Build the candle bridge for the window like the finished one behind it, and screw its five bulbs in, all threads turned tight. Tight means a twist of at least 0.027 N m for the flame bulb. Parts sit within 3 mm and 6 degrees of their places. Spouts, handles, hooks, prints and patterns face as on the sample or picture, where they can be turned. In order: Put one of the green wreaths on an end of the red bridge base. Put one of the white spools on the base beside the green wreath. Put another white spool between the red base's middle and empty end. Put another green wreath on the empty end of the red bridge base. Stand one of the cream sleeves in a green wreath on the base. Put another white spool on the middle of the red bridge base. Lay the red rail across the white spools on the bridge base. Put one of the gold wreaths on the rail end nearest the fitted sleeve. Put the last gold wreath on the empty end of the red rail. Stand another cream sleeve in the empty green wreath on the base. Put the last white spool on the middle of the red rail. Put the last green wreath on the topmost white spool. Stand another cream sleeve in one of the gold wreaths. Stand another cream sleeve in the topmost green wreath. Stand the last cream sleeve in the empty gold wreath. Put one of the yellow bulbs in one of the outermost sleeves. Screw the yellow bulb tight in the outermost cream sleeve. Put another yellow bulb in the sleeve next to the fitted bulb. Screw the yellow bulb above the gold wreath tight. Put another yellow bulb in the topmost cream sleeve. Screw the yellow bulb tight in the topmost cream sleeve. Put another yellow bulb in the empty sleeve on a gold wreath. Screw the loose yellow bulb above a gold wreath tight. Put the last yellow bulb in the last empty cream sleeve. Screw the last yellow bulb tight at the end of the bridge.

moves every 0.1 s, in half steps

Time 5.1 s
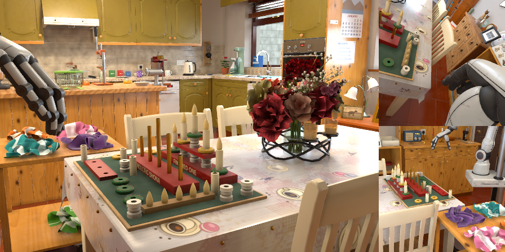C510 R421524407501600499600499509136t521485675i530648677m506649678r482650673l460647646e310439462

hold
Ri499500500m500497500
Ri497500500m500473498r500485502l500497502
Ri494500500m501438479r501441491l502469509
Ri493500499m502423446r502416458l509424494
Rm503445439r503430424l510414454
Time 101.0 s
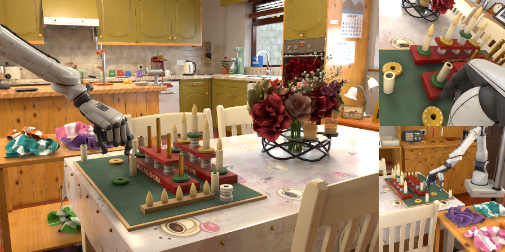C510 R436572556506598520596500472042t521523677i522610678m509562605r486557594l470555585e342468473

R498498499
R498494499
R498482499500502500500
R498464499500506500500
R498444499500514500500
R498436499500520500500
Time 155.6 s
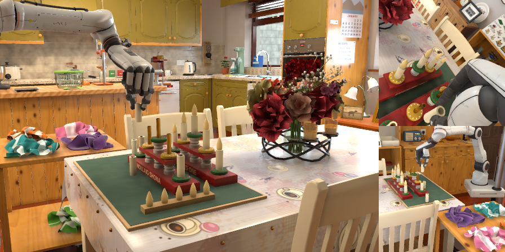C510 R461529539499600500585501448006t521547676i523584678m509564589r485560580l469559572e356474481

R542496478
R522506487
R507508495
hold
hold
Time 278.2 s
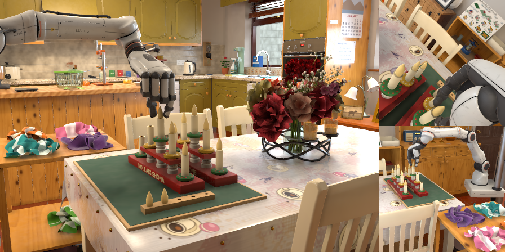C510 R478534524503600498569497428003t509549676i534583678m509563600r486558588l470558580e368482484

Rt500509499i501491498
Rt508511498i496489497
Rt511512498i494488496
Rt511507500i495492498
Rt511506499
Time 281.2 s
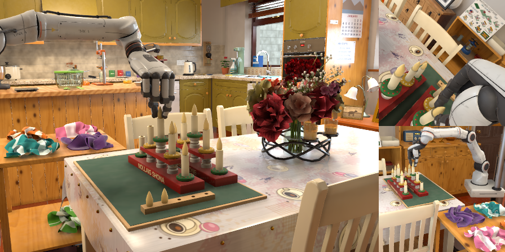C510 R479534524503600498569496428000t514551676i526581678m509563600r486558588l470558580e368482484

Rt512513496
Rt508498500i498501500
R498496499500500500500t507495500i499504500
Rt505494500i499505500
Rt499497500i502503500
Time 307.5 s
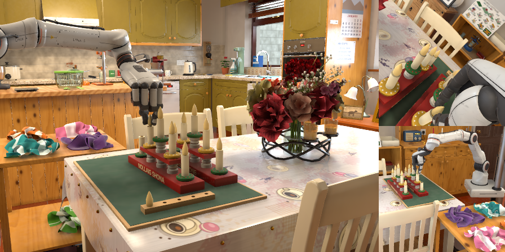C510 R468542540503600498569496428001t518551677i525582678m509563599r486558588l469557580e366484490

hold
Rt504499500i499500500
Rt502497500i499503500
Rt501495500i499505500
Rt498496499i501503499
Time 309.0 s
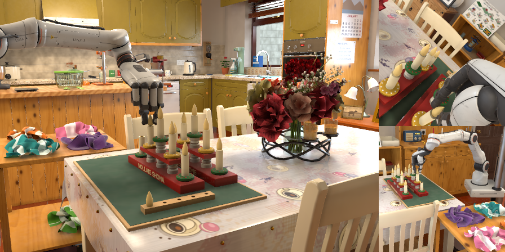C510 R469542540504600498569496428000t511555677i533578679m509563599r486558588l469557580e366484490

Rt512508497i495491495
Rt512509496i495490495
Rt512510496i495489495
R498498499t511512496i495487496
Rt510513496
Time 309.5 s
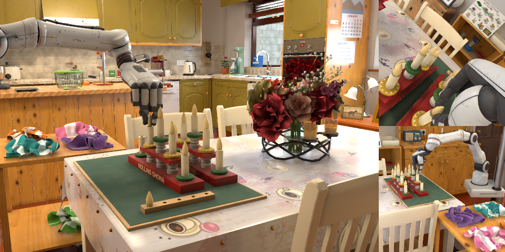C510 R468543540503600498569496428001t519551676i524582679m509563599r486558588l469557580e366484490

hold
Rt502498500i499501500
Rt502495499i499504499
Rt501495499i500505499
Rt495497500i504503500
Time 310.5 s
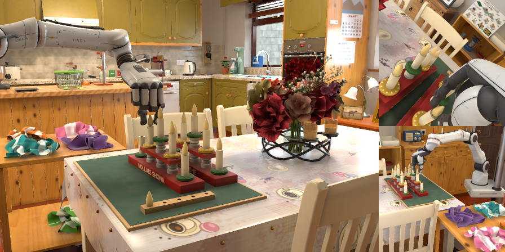C510 R468543540503600498569496428000t507555676i537578678m509563599r486558588l469557580e366484490

Rt510512498i494487496
Rt511507499i495491497
hold
Rt511507498i496491496
Rt511508497i495491496
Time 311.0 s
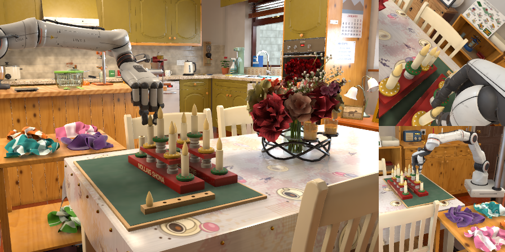C510 R469542540503600498569496428000t512554677i533579678m509563599r486558588l469557580e366484490

Rt512509497i495490496
Rt512510496i495489495
Rt511511496i495488495
Rt510513495
Rt509514496
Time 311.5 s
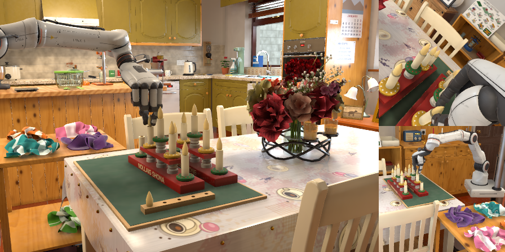C510 R468543540503600498569496427001t519550676i523582678m509563599r486558588l469557580e366484490

Rt503499500i499501500
Rt502496500i499504500
Rt502495500i499505500
Rt498497500i502503500
Rt491500500i508500500
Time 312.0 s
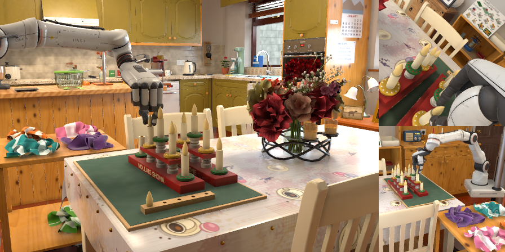C510 R468543540503600498569496428008t522546677i523587678m509563599r486558588l469557580e366484490

Rt485505500i513496500
Rt486508500i513493500
Rt493508499i506492499
Rt503510499i499490498
Rt509512498i494488497
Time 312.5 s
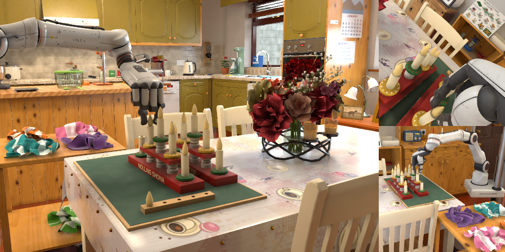C510 R469543540503600498569496428000t508556676i536577678m509563599r486558588l469557580e366484490

Rt510512498i494487496
Rt511507499i496491497
R497500497i496492497
Rt512507498i496491496
Rt512508497i495491496
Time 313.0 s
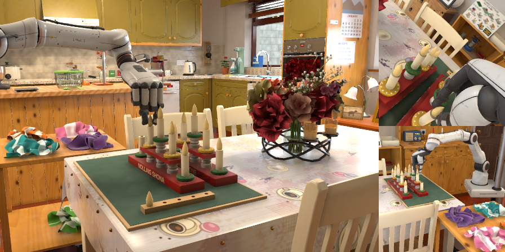C510 R469542540504600498569496428000t512554677i532580679m509563599r486558588l469557580e366484490

Rt512509496i495489495
Rt512511496i495489495
Ri496488495
Rt510513496
hold
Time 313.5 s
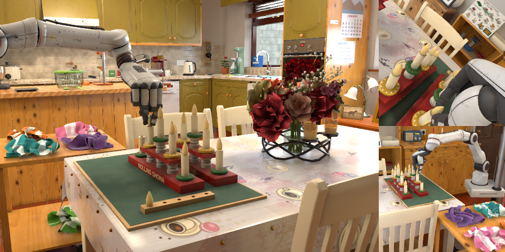C510 R468543540503600498569496428001t520550677i524582678m509563599r486558588l469557580e366484490

Rt503497500i498502500
Rt502495499i499505500
Rt499495500i500504500
Rt494498500i506502500
Rt487503500i511498500
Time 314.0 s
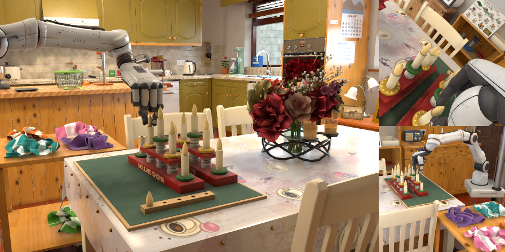C510 R468543540503600498569496428008t518545676i526586678m509563599r486558588l469557580e366484490

Rt485507500i513494500
Rt490508500i509492500
Rt499509500i502491499
Rt507512498i496489497
Rt510513498i494487496
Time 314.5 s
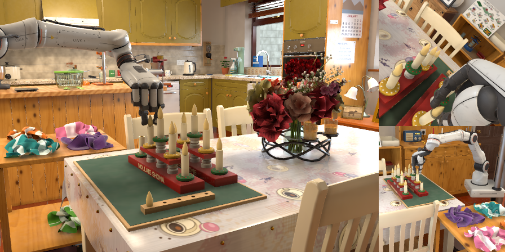C510 R469543540503600498569496428000t509557676i535577678m509563599r486558588l469557580e366484490

Rt511507499i495491497
hold
Rt512507498i496491496
Rt511508497i495491496
Rt512509496i495490495
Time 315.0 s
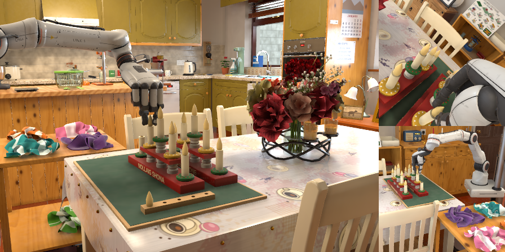C510 R469543540503600498569496428000t513553677i530580679m509563599r486558588l469557580e366484490

Rt512510496i495489495
R498498499t511512496i495488495
Rt510513496
hold
Rt503499499i499501500
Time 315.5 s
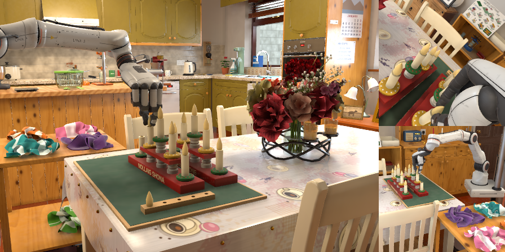C510 R468543540503600498569496428001t521550677i522582678m509563599r486558588l469557580e366484490

Rt502496499i499504500
Rt502495500i500505500
R498498499t496497500i503503500
Rt489501500i509499500
Rt485506500i513495500
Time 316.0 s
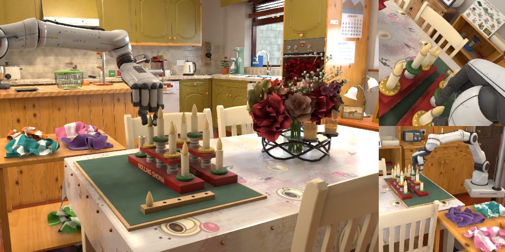C510 R468543540503600498569496428007t514546676i529586678m509563599r486558588l469557580e366484490

Rt487508500i512493500
Rt495509500i505492499
Rt504510499i498490498
Rt510512498i494487496
Rt512507499i495490497
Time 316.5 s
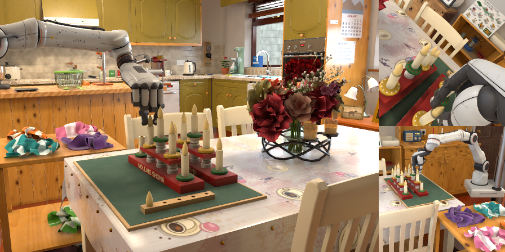C510 R469543540503600498569496428000t509557676i535577678m509563599r486558588l469557580e366484490

Ri496491497
Rt511506499i496491497
Rt511508498i495491496
Rt511508497i494490496
Rt512510496i494489495
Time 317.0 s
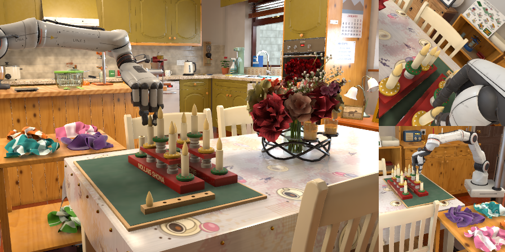C510 R469543540504600498569496428000t514552677i529581679m509563599r486558588l469557580e366484490

Rt512511496
Ri497487495
Rt510514495
Rt504499500i498500500
Rt502497500i499503500
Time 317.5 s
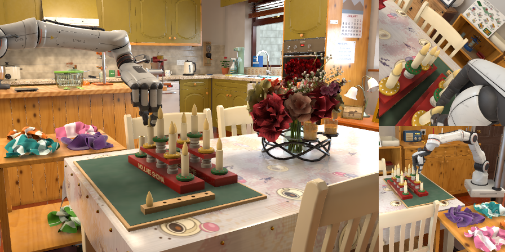C510 R468543540503600498569496428003t521549677i522583679m509563599r486558588l469557580e366484490

Rt502495500i500505500
Rt499496499i501503499
Rt492499499i507501499
Rt486504500i512497500
Rt485508500i513494500
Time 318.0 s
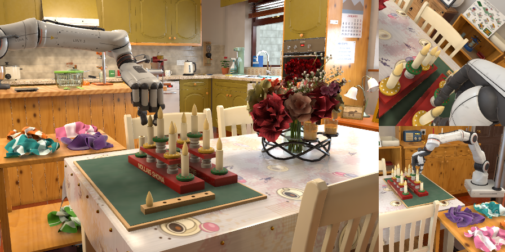C510 R468543540503600498569496428007t514546676i529586678m509563599r486558588l469557580e366484490

Rt492508500i508492500
Rt501510499i500491498
Rt508512499i495488497
Rt510512498i494487496
Rt511506499i496491497
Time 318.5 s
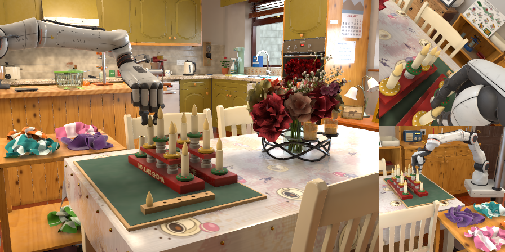C510 R469543540504600498569496428000t509557676i534577678m509563599r486558588l469557580e366484490

Ri496491497
Rt511507498i495491496
Rt512508497i495491496
Rt512510496i495490495
Rt512511496i495489495
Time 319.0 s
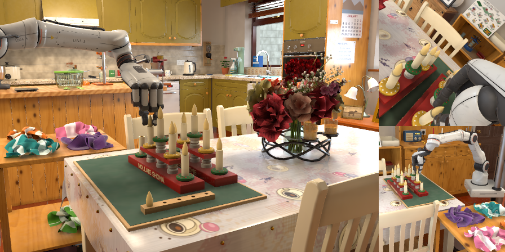C510 R468543540503600498569496427000t515552676i528581678m509563599r486558588l469557580e366484490

R498498499t511512496i496488495
R498498499t510513496i497487496
hold
Rt505498500i498502500
Rt504495500i499505500
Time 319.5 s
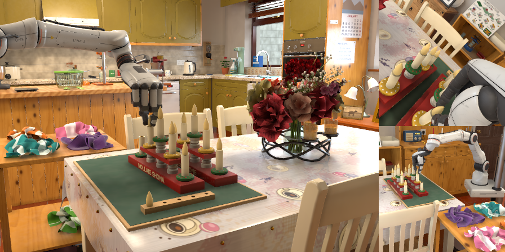C510 R468543540503600498569496428003t520549677i522583678m509563599r486558588l469557580e366484490

Rt503495500
Rt496497500i505502500
Rt488502500i510499500
Rt485506500i514495500
Rt488509500i510493500
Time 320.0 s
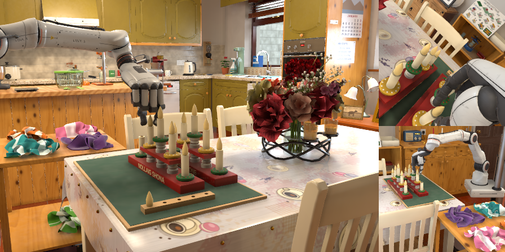C510 R468543540503600498569496428003t509549677i535583678m509563599r486558588l469557580e366484490

Rt497509499i504491499
Rt506511498i497489497
Rt511512498i494487496
Rt511507499i495491497
Ri496492497
Rt511506499i495492497
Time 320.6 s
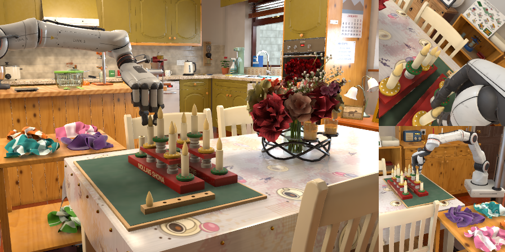C510 R469543540504600498569496428000t509556676i534577678m509563599r486558588l469557580e366484490

Rt512507498i495491496
Rt514507498i495491496
Rt515508497i495490495
Rt515509497i495489496
Rt515509497
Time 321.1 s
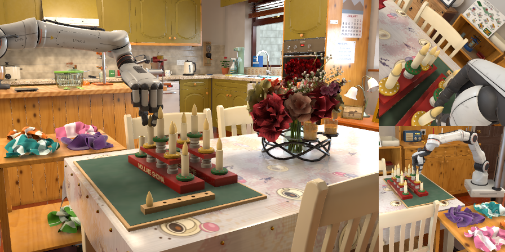C510 R469543540503600498569496428000t514555675i525581678m509563599r486558588l469557580e366483490

Rt514510497
Rt506507498i500489496
Rt502498500i500498499
Rt501489502i499508501
Rt501487502i499510501
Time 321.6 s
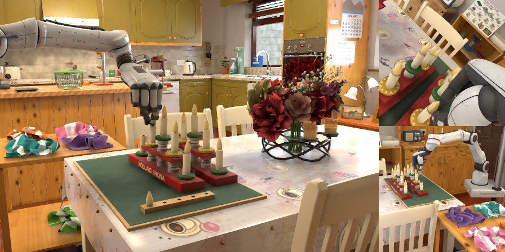C510 R468543540503600498569496427000t522552675i523583678m509563599r486558588l469557580e366484490

hold
Rt500497500
Rt499499500
hold
Rm500500501
Rm499499505r500500503l500499502
Rm499498506r500498504l500500502
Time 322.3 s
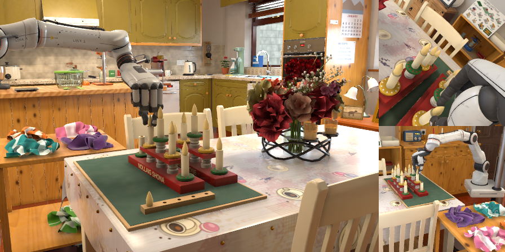C510 R469543540503600498569496428009t522545676i522588678m509562602r486558590l469557581e366484490

Rt499498501i499503500m500499505r500499504l500500502
Rt500492501i499508500m500500502r500500503l501500502
Rt500490500i499510500
Rl501499501
Rl500499501
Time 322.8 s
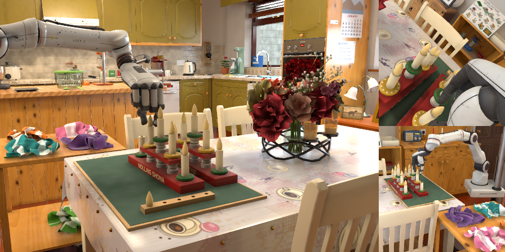C510 R469543540503600498569496428022t521536677i522597678m509562606r486557594l470557583e366484490

hold
R498496499
R498484499l501499501
R497470497
R498442496
R500420494
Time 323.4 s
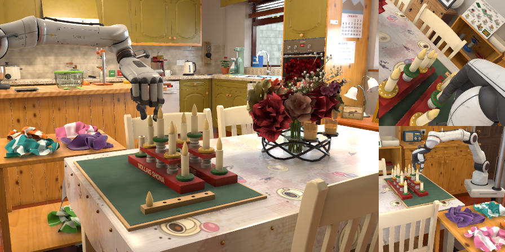C510 R469536540504600498569496428024t521535676i521598678m509562606r486557594l470555585e366484490

R500422482
R503436463
R508458436502500501500
R509478413
R509500397502500501500
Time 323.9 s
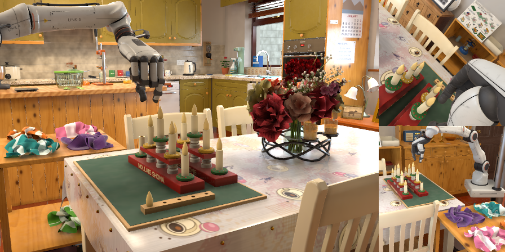C510 R470522527503600499569497428024t521535676i521598678m509562606r486557594l470555585e364479483

R508516392
R509528394499500502500
R509534397499500502500
R507540399500500500500
R507542399
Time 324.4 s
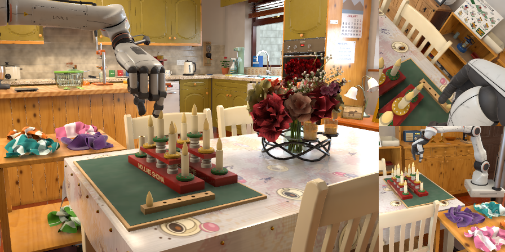C510 R472529502501600499569499428024t521535676i521598678m509562606r486557594l470555585e356470468

R508546401500500500500
R508550401
R508552404
R508554404500502500500
R508560407
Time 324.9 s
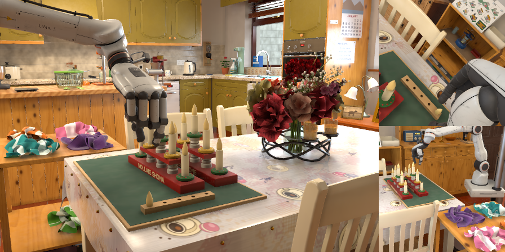C510 R475545472500600500569500428024t521535676i521598678m509562606r486557594l470555585e351467459

R507560411
R506562419
R506558431
R502548454500500500500
R501532477
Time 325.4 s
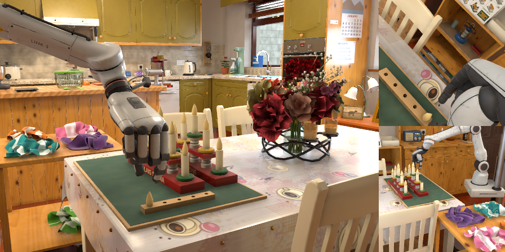C510 R477561453499600501569501428024t521535676i521598678m509562606r486557594l470555585e353468455

R501516490
hold
hold
hold
R499506502
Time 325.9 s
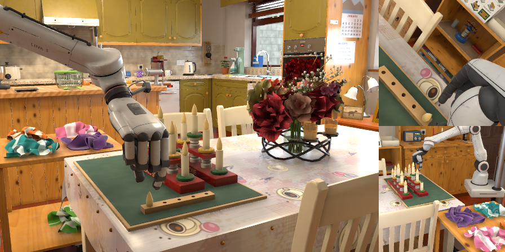C510 R477564452500600501569501428024t521535676i521598678m509562606r486557594l470555585e354468455

R499516502
R499532502498500499500
R497540500
R497540500
R498528499
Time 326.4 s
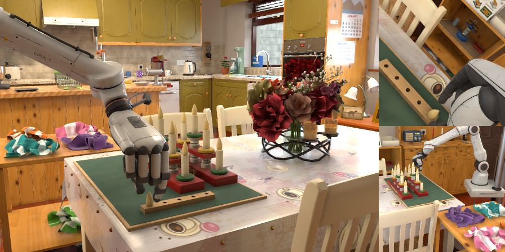C510 R477572452500600500569500428024t521535676i521598678m509562606r486557594l470555585e356469456

R498522499
R498514499
hold
R497500500
R497498500
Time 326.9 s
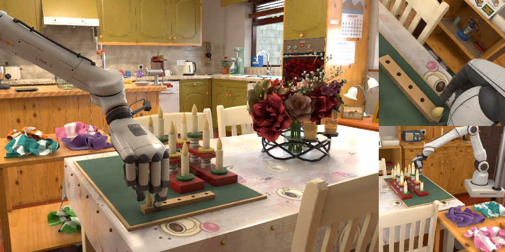C510 R477576452500600500569500428024t521535676i521598678m509562606r486557594l470555585e358469456

hold
Rt500503500i500496500
Rt500508500i500491500
Rt500512500i501487500
Rt500511500i501487500
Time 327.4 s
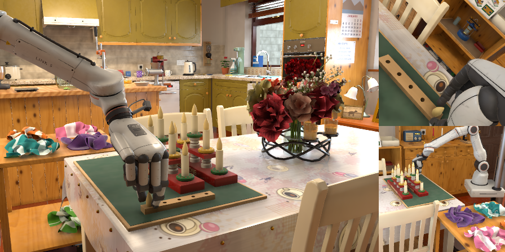C510 R477576452500600500569500428013t522542677i522590679m509562605r486557594l470555585e358469456

Rt500510500i501493500
Rt500500499i500497499
Rt500503499i501493498m500500498r500500498l500501498
Rt501507497i502488496m500499495r500500496l501500496
R498496499t501511497i502488496r500500496l501501496
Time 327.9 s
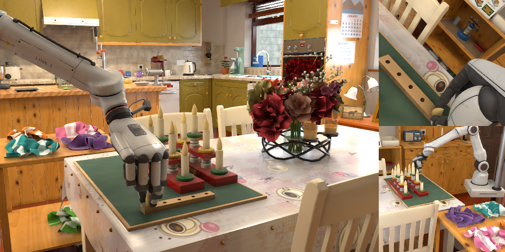C510 R477576452500600500569500428003t521547676i523581678m509561602r486557591l470556582e358469456

R498486499t501511497m500500495r500500496l501501496
R499472502t501512497m500500495r500500496l501501496
R497460513500498500500r500500496
R494452529500496500500m500500496r500501496l500501497
R487442552500494500500m500500496r499501496l500501497
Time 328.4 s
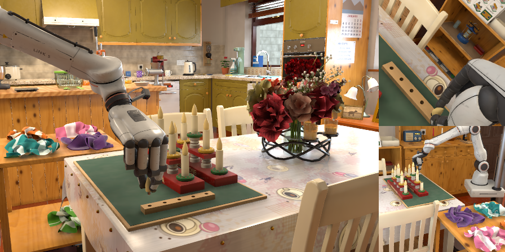C510 R476567457501600500571499429002t521548676i523581678m509562596r487557585l470557577e355468456

R483436569500494500500
R482434582500494500500t502511497m500500496r499501496l500501497
R483436585500494503500
R483440588500494503500m500501497l500501498
R483444588502494501500m500502498r500502498
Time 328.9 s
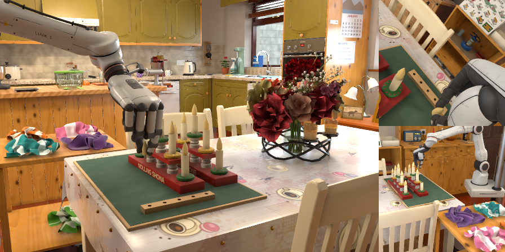C510 R472550480501600499574499433003t522548676i523581678m509562591r486558581l469559573e350467460

R480446591502494501500
R480448591502494501500
R481450594502494501500
R481454594502494501500m500500499r499502499
R481458597502492501500
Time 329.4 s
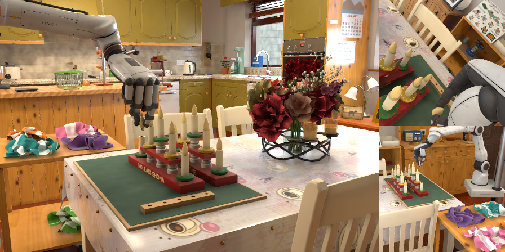C510 R467536506501600499578499437003t522548676i523581678m509564589r486561579l469559573e350468466

R481460597502492501500
R481464597502494501500
R480470598502494501500
R478478602500492500500
R478488602500492500500
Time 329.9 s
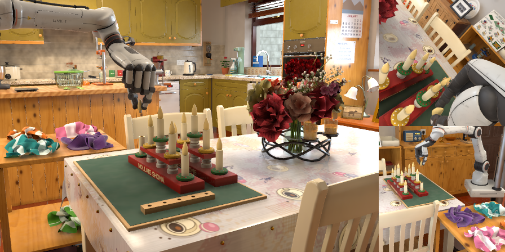C510 R462528531500600499581499442003t522548676i523581678m509564589r485561579l469559573e355473478

R480506598502492501500
R480524591503492500500
R486548569503494500500
R488566551503494500500
R494574526
